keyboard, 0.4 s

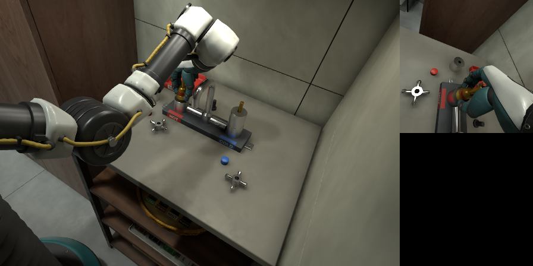R -3 421 589, 0 100 -1, -55 1 83, 25, tips 16 26 124, 24 67 125, 7 66 125, -10 41 58, -21 41 52. Base. Camera 500, 8 70 71, 99 -11 0

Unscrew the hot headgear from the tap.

> e14 z8 thumb 0 -22 6 index 2 12 3 middle 0 14 4 ring 0 0 1
